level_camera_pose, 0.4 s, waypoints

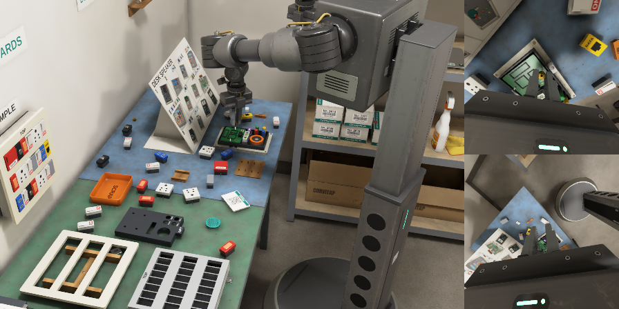R 264 720 1805, 0 100 0, 75 0 -66, 17. L 28 985 1664, 0 100 0, 89 0 45, 13. Base. Camera 1045, 1 56 83, 100 -2 0
R566680701500600500575500434017 L507746666500600500589500545013 B500500500

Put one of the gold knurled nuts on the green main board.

L507750666500600500589500545000 B501500500
